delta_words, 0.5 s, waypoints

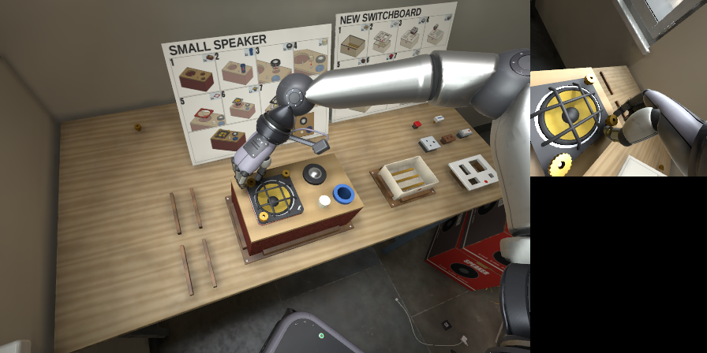R 16 486 283, 2 100 1, -79 2 -61, 11, tips 13 23 104, 13 56 105, 6 36 60, -8 33 54. Base. Camera 630, 8 85 52, 100 -9 0

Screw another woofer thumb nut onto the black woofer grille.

R left 2 up 1 near 3 tipnear 1 ccw 70 tipleft 1 open 1t500499500i500499500m500500502r500500500 B500500500
